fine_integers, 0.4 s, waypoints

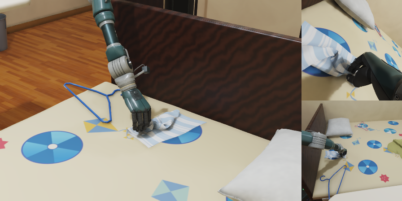R 605 -265 27, 2 1 -100, 87 50 2, 8, tips 15 35 124, 21 58 125, 4 59 126, -13 59 122, -28 61 110. Camera 1916 -428 805, -88 13 -46, 14 99 2
60485,-26496,2708,15657,27150,303,830,1516,3519,12427,2084,5847,12526,418,5852,12561,-1261,5874,12170,-2792,6125,10961

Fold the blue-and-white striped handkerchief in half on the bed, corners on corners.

60471,-26534,3664,15633,27089,99,875,1513,3460,12460,2085,5839,12527,417,5832,12552,-1259,5882,12168,-2785,6133,10959
